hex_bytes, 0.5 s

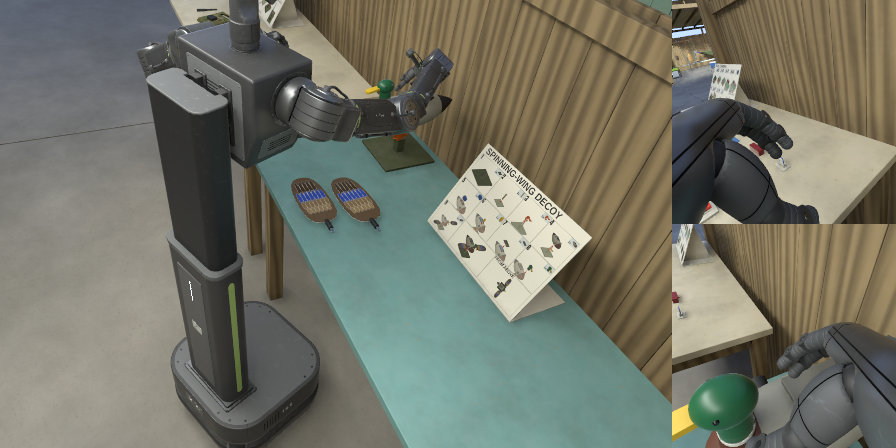R 273 792 1561, -58 79 21, 39 4 92, 61, tips 13 2 104, 20 76 105, 6 76 105, -8 34 55, -18 33 49. L -118 802 1754, 56 79 26, 3 29 -96, 50, tips 12 -7 104, 20 -70 105, 6 -70 105, -8 -34 55, -18 -33 50. Base. Camera 1888, 5 67 74, 100 -8 0

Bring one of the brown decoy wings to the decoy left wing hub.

83F78C7BB7F57FE7D44F27FF8418007FE7D47FA8017D780080080080080080080080080080080080080060F800800800800800800800800800800800800800800800800800800
